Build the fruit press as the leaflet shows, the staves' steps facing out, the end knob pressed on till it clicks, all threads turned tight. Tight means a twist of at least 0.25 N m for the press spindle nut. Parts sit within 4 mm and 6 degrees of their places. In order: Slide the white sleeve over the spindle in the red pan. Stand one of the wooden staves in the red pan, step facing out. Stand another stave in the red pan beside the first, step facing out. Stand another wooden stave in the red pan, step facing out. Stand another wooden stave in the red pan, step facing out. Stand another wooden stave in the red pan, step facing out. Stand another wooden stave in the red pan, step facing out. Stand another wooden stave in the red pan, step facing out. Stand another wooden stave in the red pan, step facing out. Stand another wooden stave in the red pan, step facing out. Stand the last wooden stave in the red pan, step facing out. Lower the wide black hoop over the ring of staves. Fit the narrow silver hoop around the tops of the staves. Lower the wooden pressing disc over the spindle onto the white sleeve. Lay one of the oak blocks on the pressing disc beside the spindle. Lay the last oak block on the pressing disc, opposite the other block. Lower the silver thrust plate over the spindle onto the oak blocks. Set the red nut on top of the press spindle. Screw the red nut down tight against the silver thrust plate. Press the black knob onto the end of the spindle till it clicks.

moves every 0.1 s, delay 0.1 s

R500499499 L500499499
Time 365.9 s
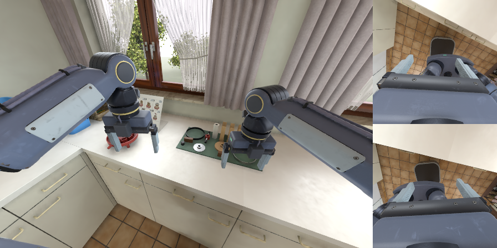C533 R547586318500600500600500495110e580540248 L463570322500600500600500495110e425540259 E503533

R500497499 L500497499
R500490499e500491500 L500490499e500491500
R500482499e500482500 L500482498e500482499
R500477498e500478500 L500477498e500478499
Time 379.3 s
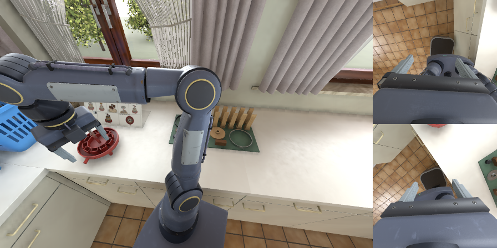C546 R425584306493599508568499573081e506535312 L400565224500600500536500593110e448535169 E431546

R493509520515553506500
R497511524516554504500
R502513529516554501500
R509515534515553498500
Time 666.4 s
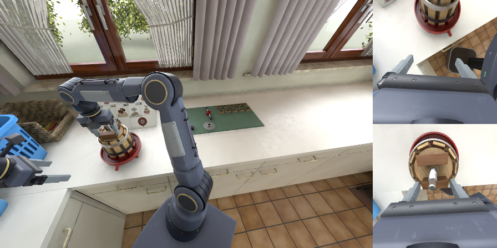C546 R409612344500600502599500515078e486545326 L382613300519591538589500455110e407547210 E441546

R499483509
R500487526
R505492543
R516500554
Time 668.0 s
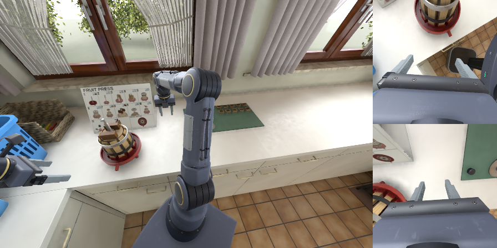C546 R474629396499600501599500515052e512545332 L382613300519591538589500455110e407547210 E441546

R567520509500500499500
R566518507
R567517506
R569517505
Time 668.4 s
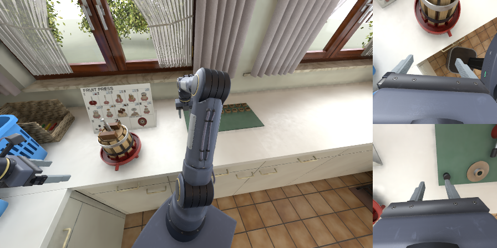C546 R503638400500600500599500515052e518545331 L382613300519591538589500455110e407547210 E441546

R568516504
R564513503500500500500
R560511502
R546509501
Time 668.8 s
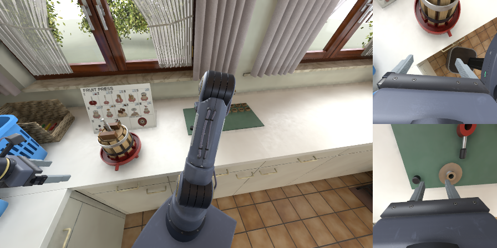C546 R531645402500600500599500515052e523547333 L382613300519591538589500455110e407547210 E441546

R530508500
R514509499e507506505
R504509499e505505504
R500506499
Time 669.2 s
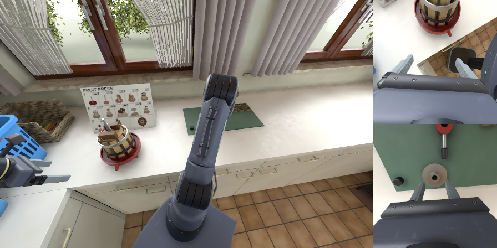C546 R542649402500600500599500515052e527551336 L381613300519591538589500455110e407547210 E441546

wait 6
R500499499
hold
hold
R500505498
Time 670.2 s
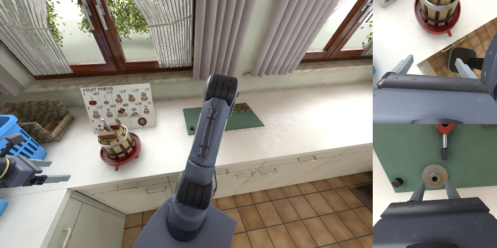C546 R542650402500600500599500515052e528551336 L382613300519591538589500455110e407547210 E441546

R500511498
R500518498
R500521498
R500518498
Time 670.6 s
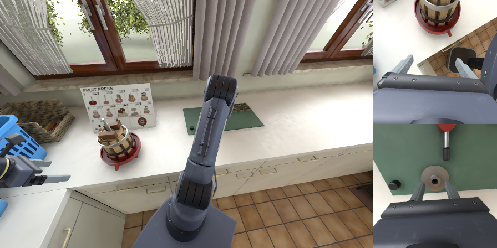C546 R541656402500600500599500515052e528553338 L382613300519591538589500455110e407547210 E441546

R501511499
R501505499
hold
hold
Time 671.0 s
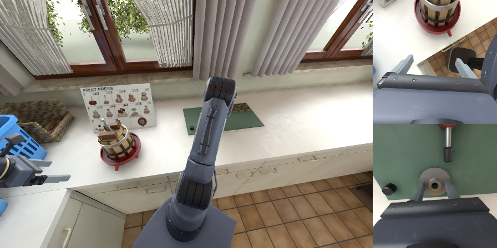C546 R542661402500600500599500515052e528555341 L382613300519591538589500455110e407547210 E441546

R500499499500500500460
R500499499500500500460
R500499499500500500460
hold
R500499498500500500460
R500499498500500500467
hold
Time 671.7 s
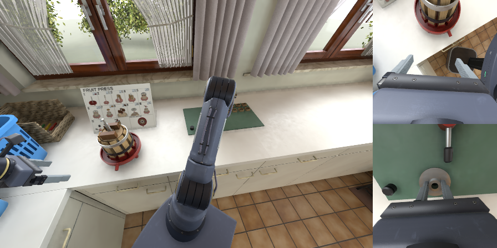C546 R541661402500600500599500515031e528555341 L382613300519591538589500455110e407547210 E441546

hold
R500492498
R498485498
R491482499
R480482499
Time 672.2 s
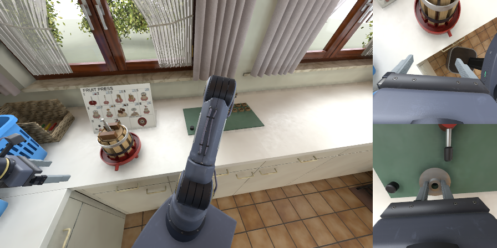C546 R541657402500600500599500515031e528554339 L382613300519591538589500455110e407547209 E441546

R462480498
R447476496
R438474495
R436472494
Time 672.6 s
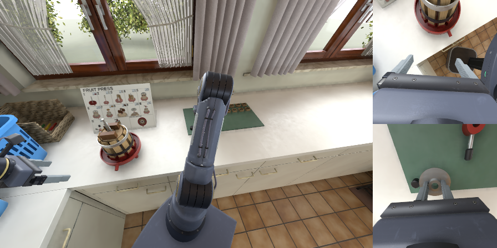C546 R523649401500600500599500515031e523549336 L381613300519591538590500455110e407547210 E441546

R436471493
R437470491
R439470489
R440468487
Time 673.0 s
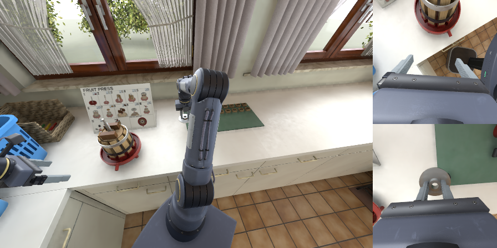C546 R496637399500600500599500515031e517545331 L382613300519591538589500455110e407547210 E441546

R442466484
R443464482
R445464478
R446463475
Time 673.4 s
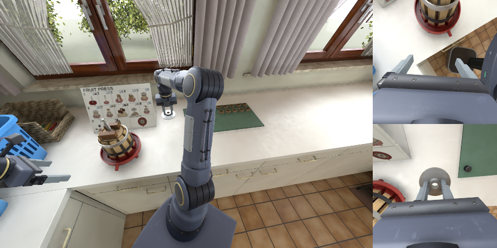C546 R471623392500600500599500515031e513543329 L382613300519591538590500455110e407547210 E441546

R448462471
R450463468e488500500
R451463465
R452465464
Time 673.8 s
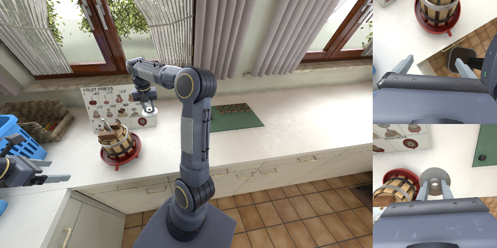C546 R449608380500600500599500515031e508542328 L382613300519591538590500455110e407547210 E441546

R450466462
R450468462
R449470462
R449472462
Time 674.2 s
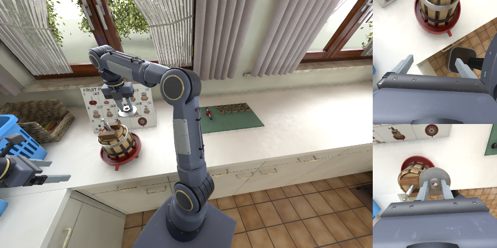C546 R428594365500600500599500515031e498543328 L382613300519591538590500455110e407547210 E441546

R454478467
R463485474
R477494483
R489502491
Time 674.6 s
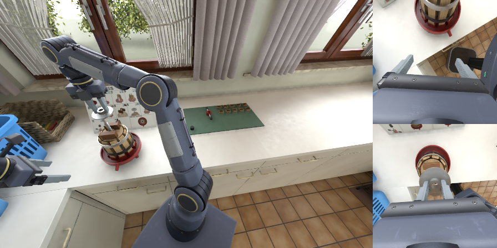C546 R409586352500600500599500515031e482546327 L382613300519591538590500455110e408547210 E441546

R498506497
R500506499
hold
hold
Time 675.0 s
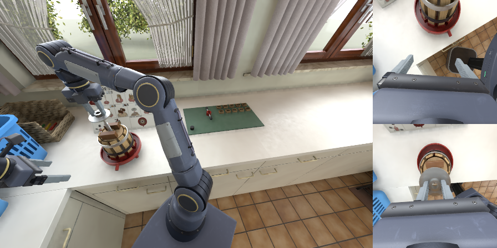C546 R407589351500600500599500515031e480547326 L382613300519591538589500455110e407547210 E441546

hold
R502499499
hold
R502501499
R502507499
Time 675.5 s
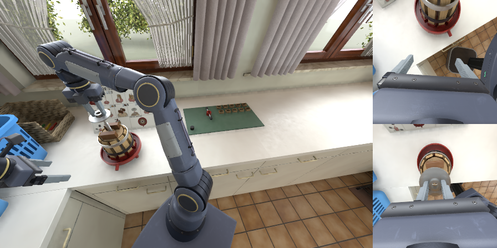C546 R407589351500600500599500515031e480547326 L382613300519591538589500455110e407547210 E441546

R502510499
R502510500
R501511499
R501517499
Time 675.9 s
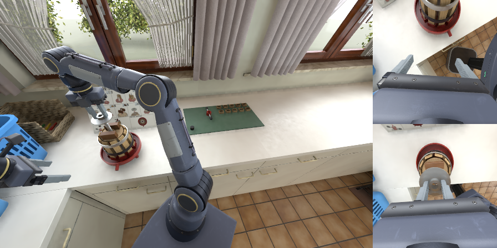C546 R408593351500600500599500515031e481547327 L382613300519591538589500455110e407547210 E441546

R501524499
R501529499e503503507
R501527499e502504507
R501519499
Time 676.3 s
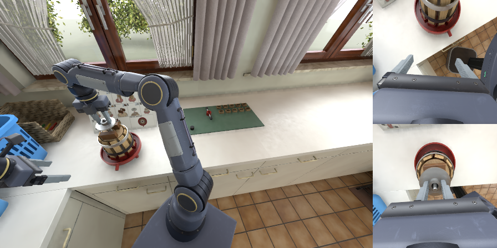C546 R408604352500600500599500515031e483547328 L382613300519591538589500455110e407547210 E441546

R501508499
hold
hold
R501499499
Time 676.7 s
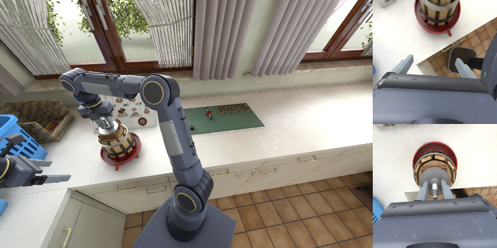C546 R408609352500600500599500515031e483548329 L382613300519591538589500455110e407547210 E441546

hold
R501500499501500500514
hold
hold
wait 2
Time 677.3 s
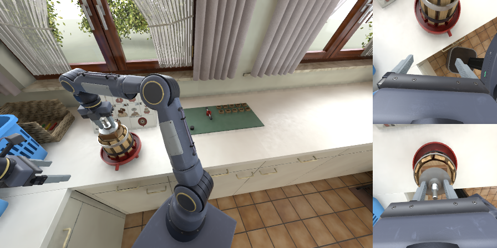C546 R408609352500600500599500515045e483548329 L382613300519591538589500455110e407547210 E441546

hold
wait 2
R501491499
R501484499500500500513
R501482501
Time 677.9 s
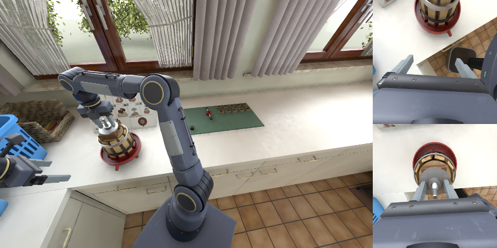C546 R408607352500600501599500515045e483548329 L382613300519591538589500455110e407547210 E441546

R503484507
R508488521
R515493535
R528499543
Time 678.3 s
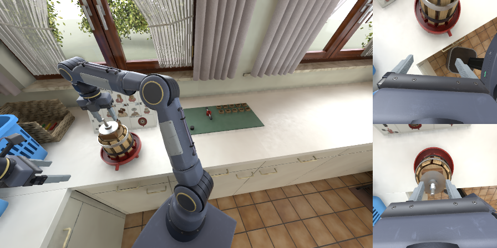C546 R410601358500600500599500515058e483548330 L382613300519591538589500455110e407547210 E441546

R540504545
R550508542
R555512537
R557514532
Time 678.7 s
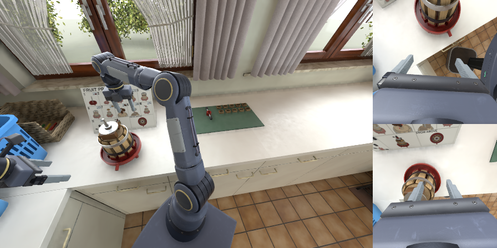C546 R427604376500600500599500515058e491548333 L382613300519591538589500455110e407547210 E441546

R558516528
R558517525
R560517525
R560518524
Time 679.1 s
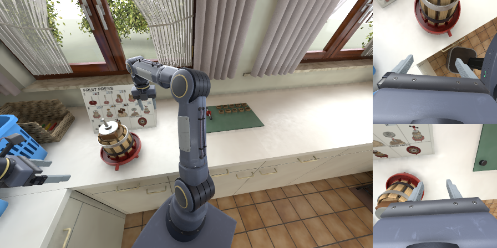C546 R452611389500600500599500515058e504545332 L382613300519591538589500455110e407547210 E441546

R560518524e520501502
R559519524
R558518525
R557518524
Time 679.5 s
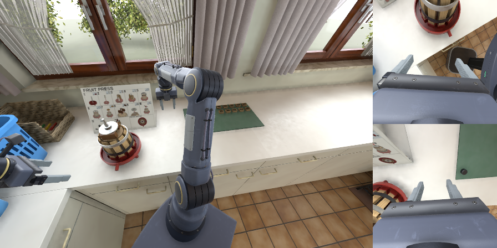C546 R477620400500600500599500515058e513545332 L382613300519591538589500455110e407547210 E441546

R557519525
R558519526500500500500
R557520526
R556519527
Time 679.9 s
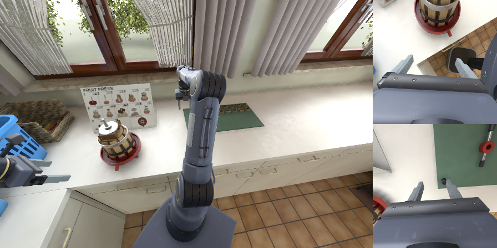C546 R502628411500600500599500515058e517549336 L382613300519591538589500455110e407547210 E441546

R555519528
R557520529
R555520529
R552520529
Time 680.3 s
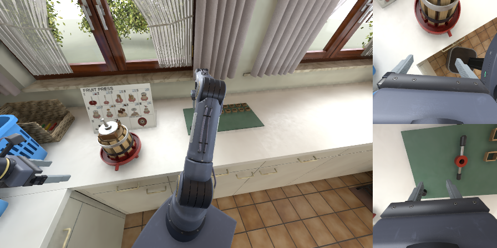C546 R526637424500600500599500515058e522559346 L382613300519591538589500455110e407547210 E441546

R546519527
R535517520
R521513512
R511510505
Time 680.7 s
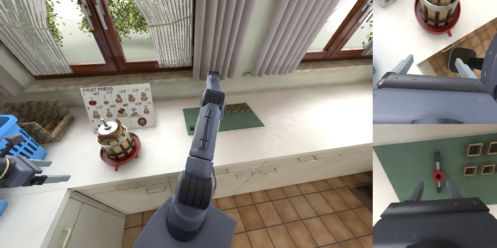C546 R542645433499600499599501515058e528576357 L382613300519591538589500455110e407547209 E441546

R503509501
R500506499
hold
hold
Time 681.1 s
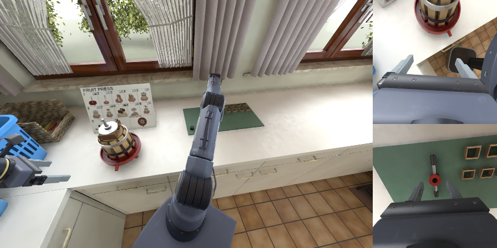C546 R545649435500600500599500515058e529581359 L381613300519591538589500455110e407547209 E441546

hold
R500504497
R500511496
R501517496
R501520497500501500500
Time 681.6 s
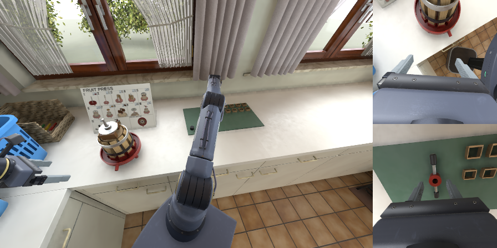C546 R544652435500600500599500515058e529581359 L382613300519591538589500455110e407547209 E441546

R501517498
R500511498
R500505498
hold
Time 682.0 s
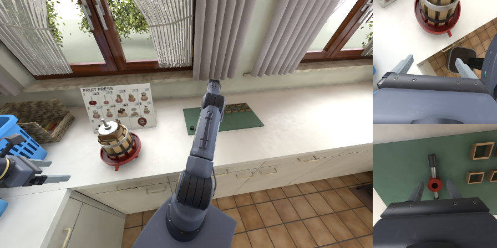C546 R545659434500600500599500515058e530582359 L382613300519591538589500455110e407547209 E441546

hold
R501499499500500500460
R500499499500500500460
R500499498500500500460
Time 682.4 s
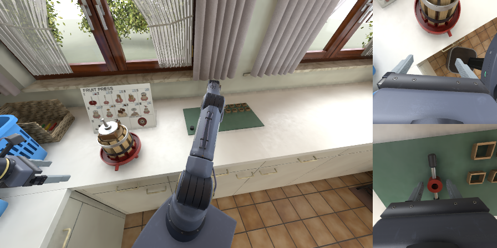C546 R545660435500600500599500514058e530583360 L382613300519591538589500455110e407547209 E441546

hold
R501498498501500500460
R500498499501500500490
R500498499500500500490
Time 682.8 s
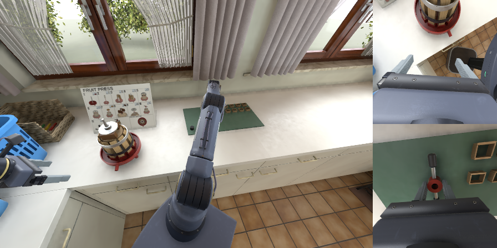C546 R545660434500600500599500515037e530582359 L382613300519591538589500455110e407547209 E441546

R500499499500500500490
hold
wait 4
R501490499
R499481498
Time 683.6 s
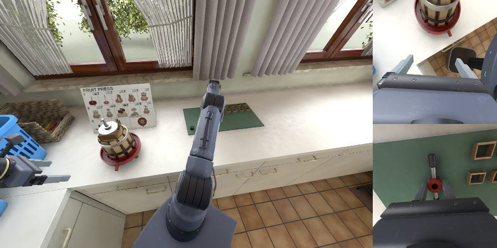C546 R545660434500600500599500514037e530582359 L382613300519591538589500455110e407547209 E441546

R491467493500499500500
R480458487500498500500
R467454481500496500500e490461480
R457459476500494500500e488460476
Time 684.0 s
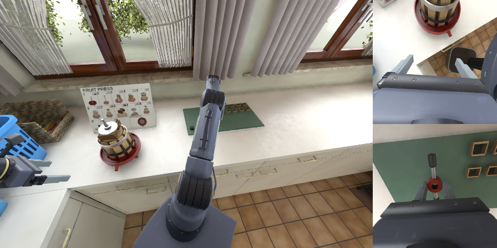C546 R540648432500600500599500516037e528574356 L381613300519591538589500455110e407547209 E441546

R449464473500490500500
R445468472500487500500
R444471471500484500500
R445474471499482500500
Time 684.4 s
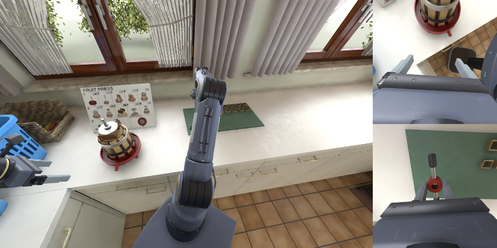C546 R520633422501600501596499529037e522557345 L382613300519591538589500455110e407547209 E441546

R445476471499479500500
R445477470500478501500
R444477469500477501500
R445477468500476500500
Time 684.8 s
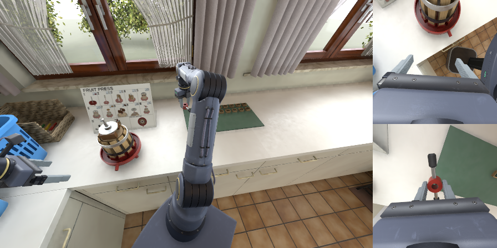C546 R496623410500600500583500556037e517548335 L382613300519591538589500455110e407547209 E441546

R445476467500475500500
R447477467499475500500
R448477466499475500500
R447476465500474500500
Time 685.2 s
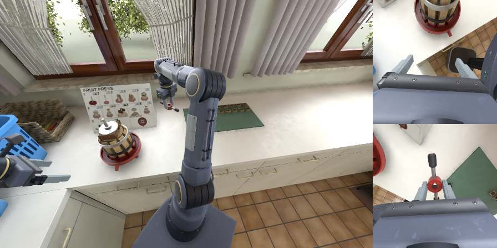C546 R473614397501600500557499582037e514544331 L382613300519591538589500455110e407547210 E441546

R449476465500474501500
R449476465500475501500e487503505
R448475463500474500500
R449475463500474500500
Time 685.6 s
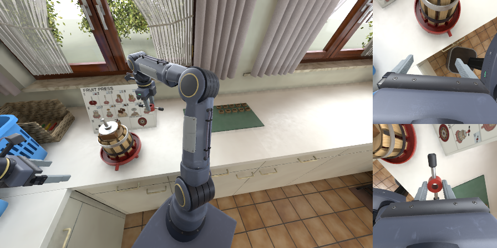C546 R450604382500600500522500598037e509544330 L382613300519591538589500455110e407547210 E441546

R449474462500474500500
R450475462500474500500
R451476463500474501500
R452477463500475501500
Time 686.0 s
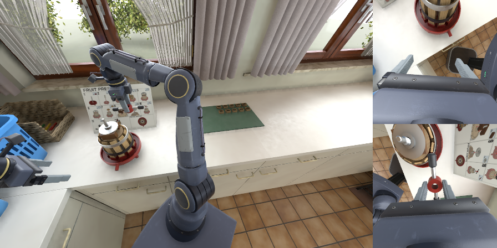C546 R428594367501600500483500599037e498546333 L382613300519591538590500455110e407547210 E441546

R458479466500478500500
R467485472500482500500
R480494483500489500500
R491502491500494500500
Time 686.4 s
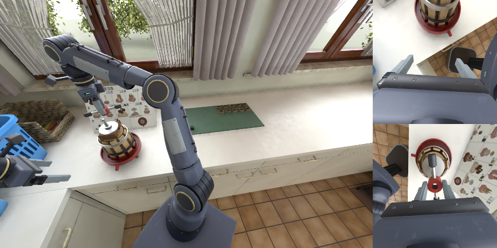C546 R410586353500600500452500588037e482550332 L382613300519591538590500455110e408547210 E441546

R498505497
R500506499
R501503499500500501500
hold
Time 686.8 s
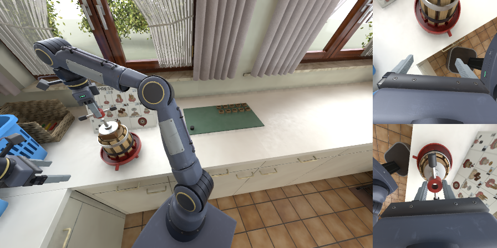C546 R407588351501600500448500585037e480551332 L382613300519591538589500455110e407547210 E441546

hold
hold
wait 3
R502499499
hold
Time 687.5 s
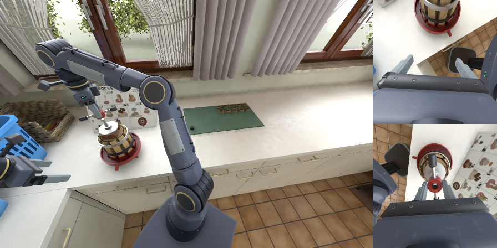C546 R407588351500600500448500585037e481550332 L382613300519591538589500455110e407547210 E441546

hold
R501498499
hold
R501501499
R501506498
R501509498
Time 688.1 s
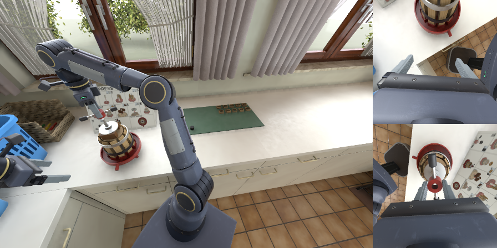C546 R408589351500600500447500585037e481550332 L382613300519591538589500455110e407547210 E441546

R501509499
R501511499
R501514499
R501515499
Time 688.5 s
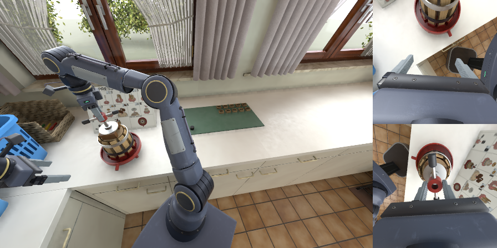C546 R408593351500600500448500585037e483550333 L382613300519591538589500455110e407547210 E441546

R501512499
R501507498
R501502498
hold
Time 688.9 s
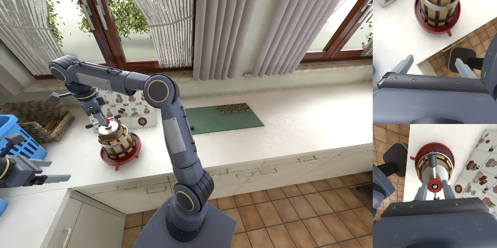C546 R408599351500600500447500585037e484551334 L382613300519591538589500455110e407547210 E441546

hold
R501499500500508500500
R501499500500518500500
R501499500500528500500e498501500
R501499499500535500500
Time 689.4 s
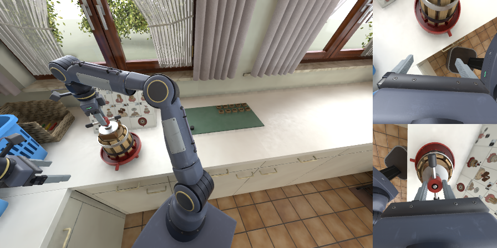C546 R408599351500600500459500591037e483550333 L382613300519591538589500455110e407547210 E441546

R501499499500542500500
R501499499500548500500
R501499499500550500500
R501499499500549500500
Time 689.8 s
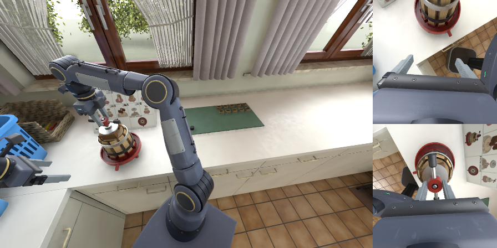C546 R408599351500600500518500598037e483549332 L382613300519591538589500455110e407547210 E441546

R501499499500549500500
R501499499500551500500
R501499499501551500500
R500499499501550500500e498498497
